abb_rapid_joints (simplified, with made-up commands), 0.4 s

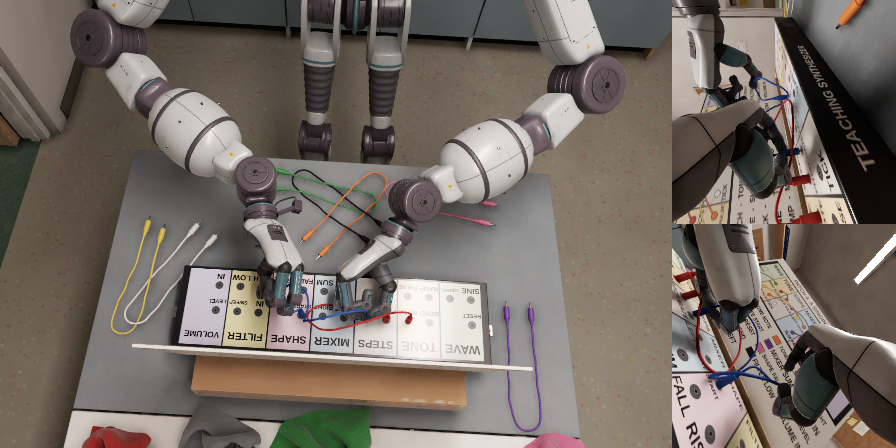R joints 41 42 -60 106 -44 -39 63, 750 -122 151, 83 -12 -54, 51 54 67, 12, tips 24 36 133, 26 81 135, 8 54 93. L joints 46 38 -63 103 -6 -33 -7, 740 55 94, 85 18 -50, -26 96 -9, 0, tips 23 -46 133, 28 -68 135, 8 -54 90. Torso joints 554. Base. Camera 1060 -16 1194, -43 0 -90, -6 100 3
T_ROB_R: MoveAbsJ [41.3,42.3,-59.7,105.5,-44.0,-39.5,62.9], v10, fine, tool0;
T_ROB_R: g_MoveTo 11.5;
T_ROB_R: Set_thumb [24.3,35.6,133.0];
T_ROB_R: Set_index [26.2,80.9,135.0];
T_ROB_R: Set_middle [8.3,54.1,93.0];
T_ROB_L: MoveAbsJ [45.9,37.6,-63.1,102.7,-5.8,-33.0,-7.1], v10, fine, tool0;
T_ROB_L: g_MoveTo 0.0;
T_ROB_L: Set_thumb [23.1,-45.6,132.6];
T_ROB_L: Set_index [28.3,-68.1,135.1];
T_ROB_L: Set_middle [8.5,-53.9,90.3];
Set_torso [553.9];
Set_base [0.0,0.0,0.0];

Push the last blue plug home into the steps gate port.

T_ROB_R: MoveAbsJ [41.6,42.2,-59.7,105.4,-43.7,-39.4,62.7], v20, fine, tool0;
T_ROB_R: Set_thumb [24.2,35.8,133.1];
T_ROB_R: Set_index [26.2,81.0,135.0];
T_ROB_R: Set_middle [8.3,54.1,93.1];
T_ROB_L: MoveAbsJ [45.2,37.4,-62.9,101.3,-6.6,-31.7,-6.9], v40, fine, tool0;
T_ROB_L: Set_thumb [27.1,-66.6,120.6];
T_ROB_L: Set_index [31.3,-48.1,122.1];
T_ROB_L: Set_middle [8.5,-54.0,83.9];
Set_torso [552.9];
Set_base [0.0,0.1,0.0];
